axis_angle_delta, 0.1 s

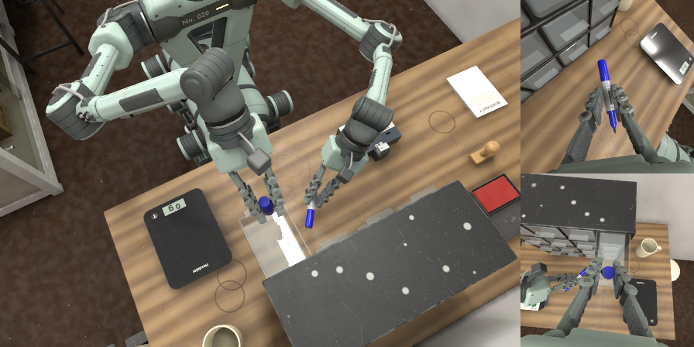R 693 -108 343, 56 4 -83, -9 -99 -11, 20. L 663 27 117, 21 -53 -82, -56 -75 34, 17. Camera 845 -171 927, -34 13 -93, 45 89 -4

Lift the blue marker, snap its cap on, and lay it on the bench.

right position: -1.6 0.6 -0.2; rotation: 0.72 -0.42 -0.56 5.4; gripper: 0.0
left position: -0.3 0.0 1.3; rotation: -0.29 0.44 0.85 9.4; gripper: 0.0
